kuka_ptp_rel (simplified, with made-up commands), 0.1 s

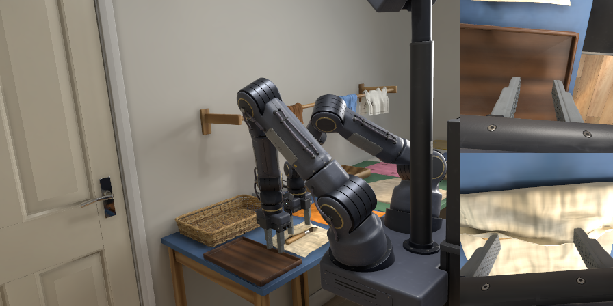R joints -57 72 -59 102 54 47 -24, 448 -66 48, 0 -1 -100, 5 -100 1, 92. L joints -6 37 4 122 -44 32 -42, 371 147 67, 0 0 -100, -100 3 0, 40. Torso joints 523. Base. Camera -471 996 631, 75 -63 -20, -65 -76 -9

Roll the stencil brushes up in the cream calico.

R: PTP_REL {A1 0.88, A2 0.92, A3 -0.06, A4 -1.48, A5 0.30, A6 0.44, A7 0.02}
L: PTP_REL {A1 -0.08, A2 0.33, A3 -0.25, A4 0.03, A5 -0.29, A6 -0.39, A7 0.26}
SET_torso({t1 2.1})
